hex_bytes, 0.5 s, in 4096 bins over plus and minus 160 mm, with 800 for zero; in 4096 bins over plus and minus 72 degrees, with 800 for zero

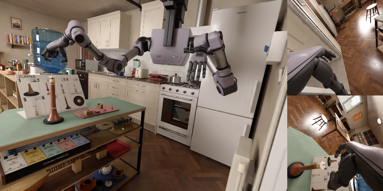R -499 12 822, -18 92 36, -94 -5 -32, 27, tips 15 17 108, 24 76 110, 5 43 74, -11 40 66, -27 38 59. L 244 36 708, 0 100 0, 41 0 91, 96, tips 15 12 123, 26 -105 124, 5 -106 125, -16 -106 122, -40 -102 103. Base. Camera 377, 2 20 98, 100 -8 0

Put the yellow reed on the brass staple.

7F98028098037FC800B7280080080080080080080080080080080080080080080080080080080080080000080080080080080080080080080080080080080080080023F5D98EA
